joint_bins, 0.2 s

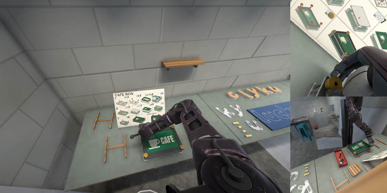R joints 63 39 -118 91 15 -57 117, 477 -195 897, 0 0 -100, 94 -33 0, 19, tips 13 23 105, 20 54 106, 5 55 106, -8 35 48, -18 35 44. Torso joints 877. Base. Head -28 42. Camera 126 -42 1605, 66 -34 -67, -47 -89 0

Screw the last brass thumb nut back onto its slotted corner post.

123 108 142 111 168 82 172 14 128 128 128 128 128 128 128 128 128 128 129 127 128 128 128 129 128 128 128 128 128
